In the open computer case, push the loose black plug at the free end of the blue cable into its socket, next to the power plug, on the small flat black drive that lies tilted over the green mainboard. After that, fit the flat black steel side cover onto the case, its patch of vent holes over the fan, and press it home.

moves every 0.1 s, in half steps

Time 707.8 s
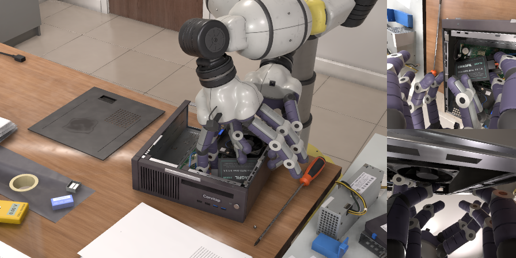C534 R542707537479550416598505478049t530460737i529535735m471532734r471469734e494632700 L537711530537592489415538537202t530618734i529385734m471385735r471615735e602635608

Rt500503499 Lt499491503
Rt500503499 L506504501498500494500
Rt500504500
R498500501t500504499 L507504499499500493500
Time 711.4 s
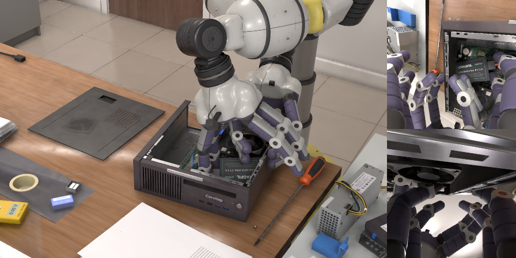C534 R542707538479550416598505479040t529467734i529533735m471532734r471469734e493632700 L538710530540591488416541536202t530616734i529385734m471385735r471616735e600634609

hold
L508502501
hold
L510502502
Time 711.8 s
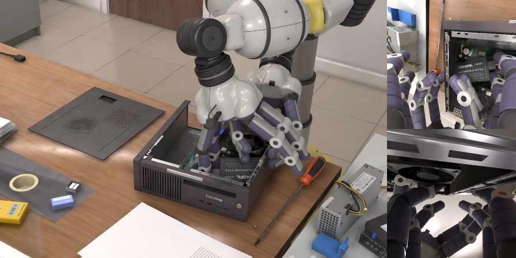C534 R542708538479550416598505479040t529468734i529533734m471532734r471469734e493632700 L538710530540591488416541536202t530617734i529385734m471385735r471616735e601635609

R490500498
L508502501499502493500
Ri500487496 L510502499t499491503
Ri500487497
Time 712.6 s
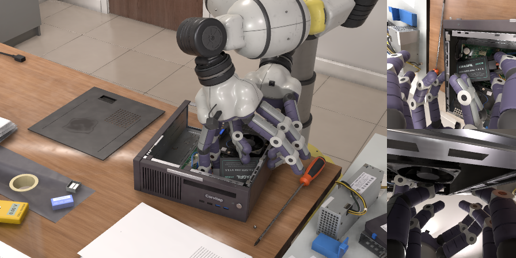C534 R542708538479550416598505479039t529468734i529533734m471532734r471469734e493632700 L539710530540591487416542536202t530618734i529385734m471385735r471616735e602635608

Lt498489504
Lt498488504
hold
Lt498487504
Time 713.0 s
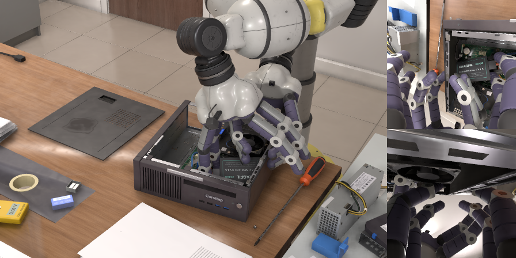C534 R542708538479550416598505479039t529468734i529533735m471532734r471469734e493632700 L539710530540591487416542536202t529617734i529385734m471385735r471616735e602635608

Ri500486496 L511504501499502493500
R489500499 L511504501499502490500t499487504
R487500497 L510504499499502490500t499486504
L510506499499502490500
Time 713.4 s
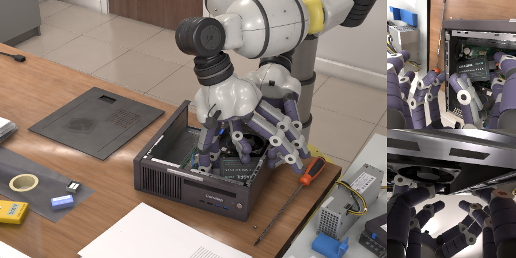C534 R542708538480550416598504479039t529468734i529533734m471532734r471468734e493632700 L538710531541590487417543535202t530617734i529385734m471385735r471616735e601635609

R487500497t500500501i500486497 L513508500
Lt498486504
hold
Rt500499500i500485496 Lt498485504
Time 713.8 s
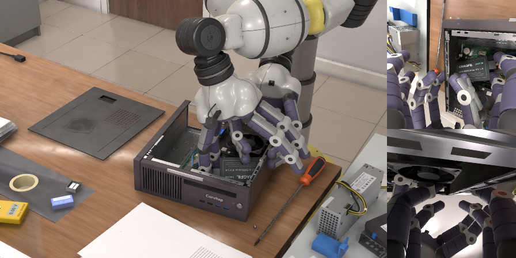C534 R542707538480551416598504479039t529469735i529534735m471532734r471468734e493632700 L538710531541590487417543536202t530617734i529385734m471385735r471616735e602635608

hold
R487502497
Lt498485505
Ri500484496 L513506500498502488500
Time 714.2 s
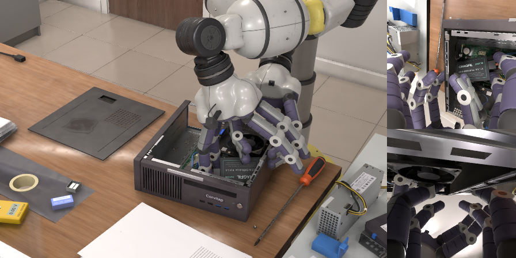C534 R542707538480550416598504479040t529468735i529533735m471532734r471468734e493632700 L539710531541590487417543535202t530616734i529385734m471385735r471616735e602635608

hold
R485502497t501498500i500484495 L516506500500500487500r500499500
L516508500500500487500
L516508500498502486500
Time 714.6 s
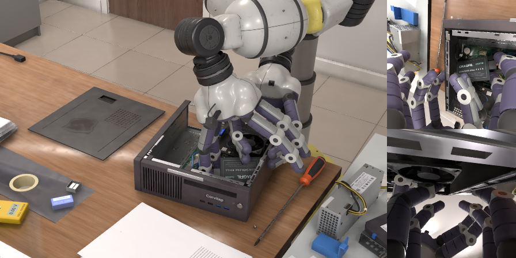C534 R542707538480551416598504479040t530468734i529533735m471532734r471468734e493632700 L539710531542590487417544535202t530617734i529385734m471385735r471615735e601635609

R482502497 L517510502t498484505
Ri500484495 L517510502498502486500t498483505
Rt500498500i500483495 L517512502497502484500
R480502498 Lr500501500
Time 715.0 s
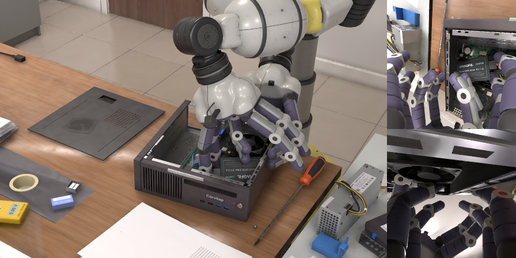C534 R542707538480551416598504479040t530468734i529534735m471532734r471468734e493632700 L539709531543589485418545534202t530617734i529385734m471385735r471615735e601635609

L518512500t498482505
Ri500482495
Rt500498501
Lt498481506
Rt500497501i500481495
Lt498480506
hold
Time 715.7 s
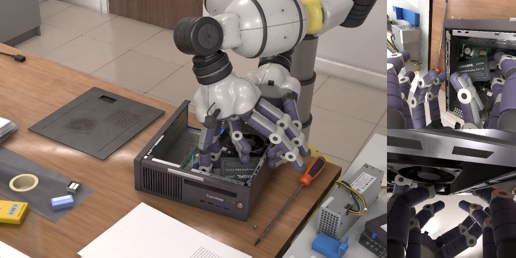C534 R542708538480551416598504479041t529468734i529534735m471532734r471468734e492632700 L539709531542589485417545534202t530617734i529385734m471385735r471615735e601635609

R483502496 L516512500
Rt500498501 L516512500500502487500
R485500497i500480494 L514512498501502489500t498480506
L514510498t498480505
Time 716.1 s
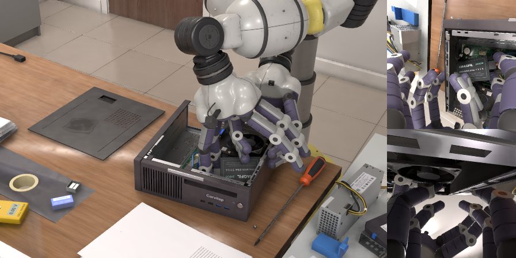C534 R542707538480551416598504479041t529467735i529533735m471532734r471468734e492632700 L539710531542590486417544535202t530616735i529385734m471385735r471615735e602635609

R485502497 L513508500501502489500
R487500497 L513508500
L512508498499502490500
R487500497t501500500 L510506499501502492500t498485504
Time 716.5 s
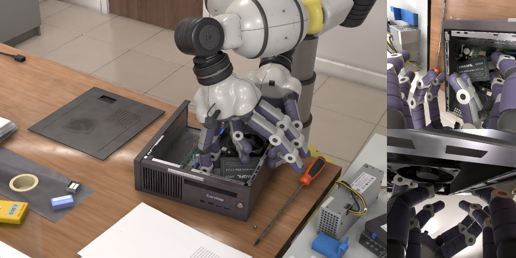C534 R542708538480551416598504479041t529466735i529532734m471532734r471468734e493632700 L538710531541590486417543535201t529611736i529385734m471385735r471615735e601635609

R489500499 L510506499t498487504
Lt498488503
R489500499t500501500 L507504499499502493500t499488503
R490500498t500502500i500482495 L507504499501502494500t499489503
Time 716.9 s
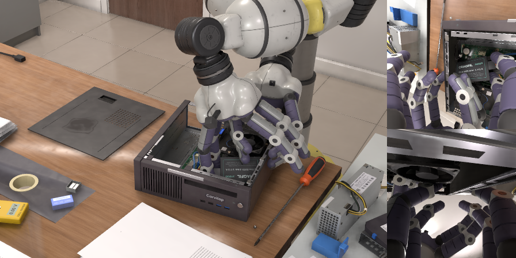C534 R542708538480550416598504479040t530466735i529531734m471532734r471468734e493632700 L539710531541590486417543536197t529608737i529385734m471385735r471615735e601635609

R492500499 L507504499t499492502
R492500499 L503504500502500496500t499496501
R492500499t500502499 L503502500t499497501
Ri500485495 L503502500500502497500t500499501
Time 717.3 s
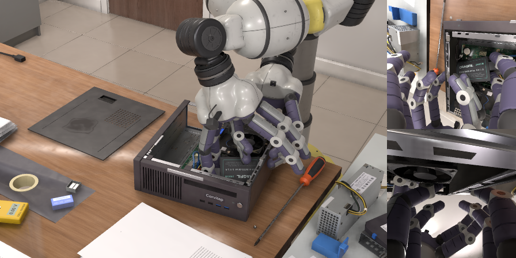C534 R543708538479550416598504479036t530467735i529529734m471532734r471468734e493633700 L539710530541591488417542536198t528608737i529385734m471385735r471615735e601634609

Ri500486496 Lt500500501
Ri500487496 Lt500501500
Ri500488496 Lt500502499
Ri500489496 Lt500503498
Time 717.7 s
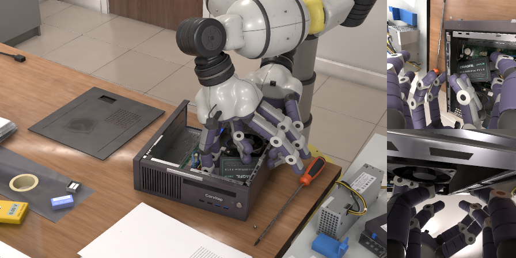C534 R542708538479550416598505479035t529468735i529528734m471532734r471468734e493633700 L539710530541591487417542536200t529610737i529385734m471385735r471616735e601635609

Ri500490497 Lt500504498
Ri500491497 L500502500t500504498r500499500
Ri500492497 Lt501504499
Lt501504499
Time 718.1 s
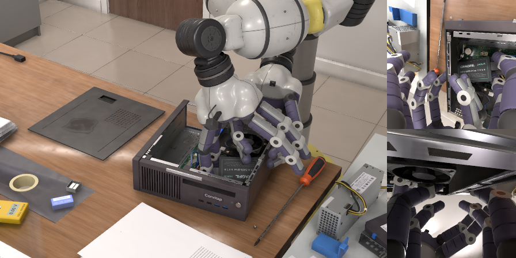C534 R542708538479550416598505479035t529468735i529528733m471532734r471468734e493633700 L539710530541590487417543536202t530614735i529385734m471385735r471616734e601635609

Ri500494498 Lt500503499
Lr500498501
Ri500495499
Ri500496499
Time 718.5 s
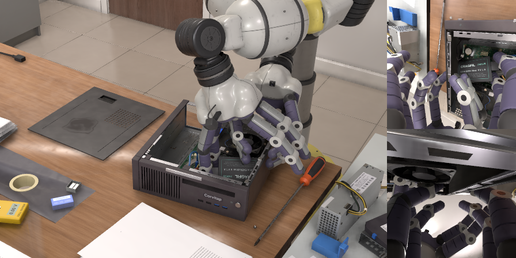C534 R542708538479550416598505478035t529468734i529529734m471532734r471468734e493633700 L539710530541590487417543536202t530616734i529385734m471385735r471617734e600635609

Lr500497501
Ri500497499 Lt500501500
R497498500t500499500i500497499 L502500499r500496501
Ri500498500 L503498500500500500500
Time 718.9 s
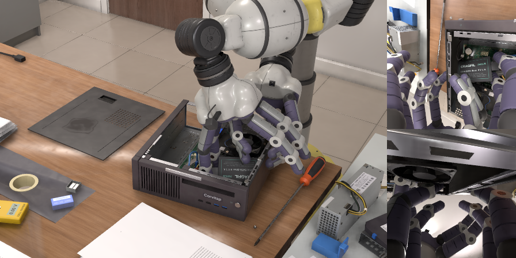C534 R542708538479550416598505478035t529468734i529529734m471532734r471468734e493633700 L539710530541590487417543536202t530616734i529385734m471385735r471616734e600634609

R500498500i500498500 L503496500501500502500
Ri500499500 L502498499r500497502
L499500498501502502500
R500500500i500500499 L494502499503502503500t500499501
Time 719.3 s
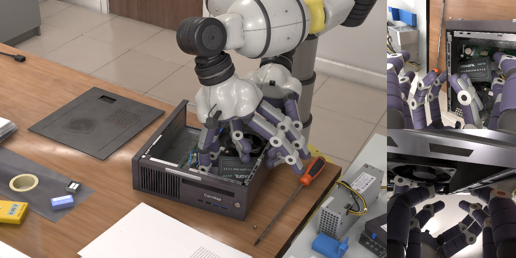C534 R542707538479550416597505478036t529468734i529530734m471532734r471468734e493632700 L538710530540591488417541537202t530617734i529385734m471385735r471616735e602635608

L494502499r500496501
Ri500501500 L493502501501500502500
R501500502 L491502502501500502500
Ri500501501 L493502501501500504500
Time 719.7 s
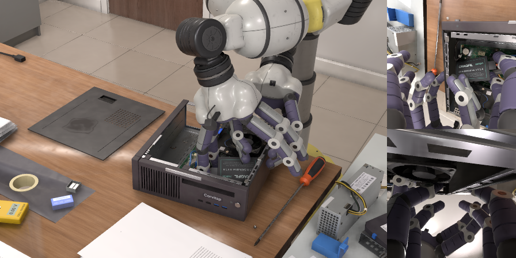C534 R542707538479550416597505478038t529467734i529531734m471532734r471468734e493632700 L537710531538592489416539537202t530615735i529385734m471385735r471612736e599634610

Ri500501500 L493502501r500501500
Ri500501500 L494502499r500503499
L496502501501500502500
R500500500 Lt500500499
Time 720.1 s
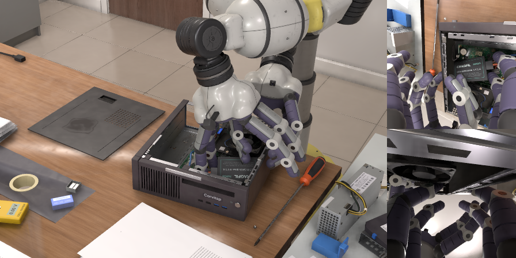C534 R542707538479550416597505478039t529467734i529532734m471532734r471468734e493632700 L536711531537592490415538537202t530615735i529385734m471385735r471615735e600634610

hold
hold
hold
hold
L498500501
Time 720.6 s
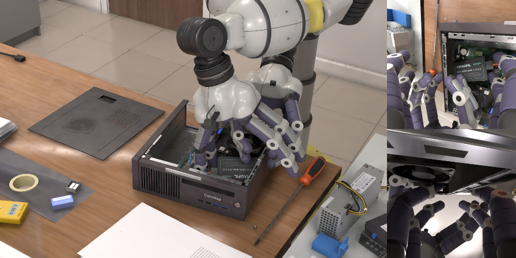C534 R542707538479550416597505478039t529467734i529532734m471532734r471468734e493633700 L536711531537592490415538537202t530615734i529385734m471385735r471615735e600634609

L496500501
L494500502
L494500502
L496500501
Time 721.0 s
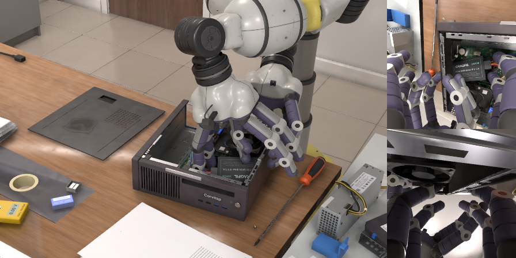C534 R542707538479550416597505478039t529467734i529532734m471532734r471468734e494633700 L535711531537592490415538537202t530615734i529385734m471385735r471615735e598633611

hold
L497500503
hold
L500500503
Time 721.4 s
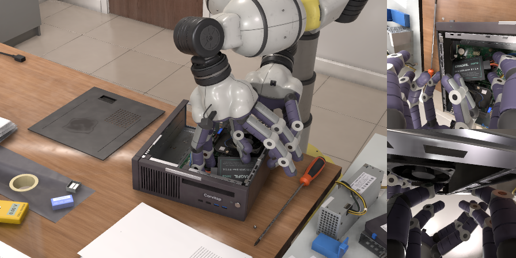C534 R542707538479550416597505478039t529467734i529532734m471532734r471468734e494633700 L534711531537592490415538537202t530615734i529385734m471385735r471615735e598633611

L501500504t500501500
L501500504502500499500
hold
L500502503
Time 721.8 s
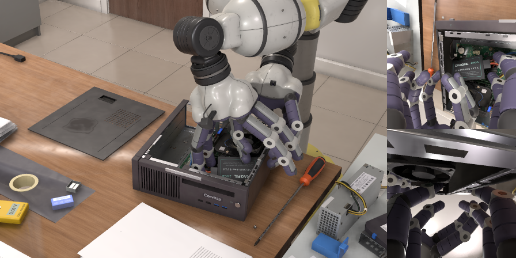C534 R542707538479550416597505478039t529467734i529532734m471532734r471468734e494633700 L534711532537592490415538537202t530616734i529385734m471385735r471615735e598633611

L501502504
Lt499500501
hold
L503500500t499500500
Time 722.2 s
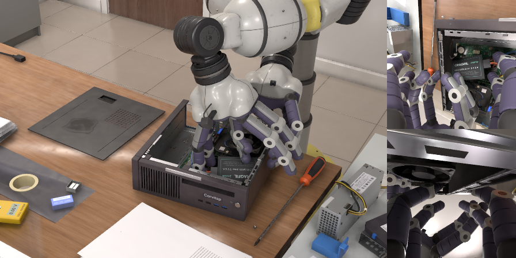C534 R542707538479550416598505478039t529467734i529532734m471532734r471468734e493633700 L534711533537592490415538537202t529615735i529385734m471385735r471615735e599634610

hold
L503502500
hold
hold
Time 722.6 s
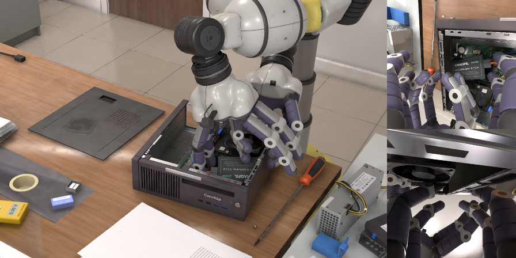C534 R542707538479550416597505478039t529467734i529532734m471532734r471468734e493633700 L535711533537592490415538537202t529616735i529385734m471385735r471615735e599634610

Lt500499500
L502502499
L500502497
hold
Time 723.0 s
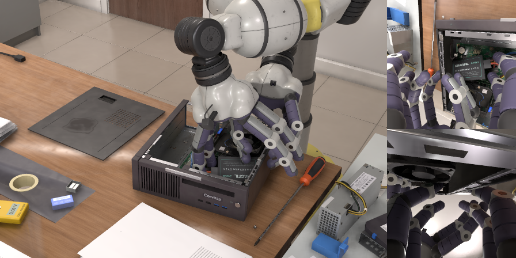C534 R542707538479550416597505478039t529467734i529532734m471532734r471468734e493633700 L535711532537592490415538537202t529615734i529385734m471385735r471615735e599634610

L500500497
L502500496
L502500496
L500502497
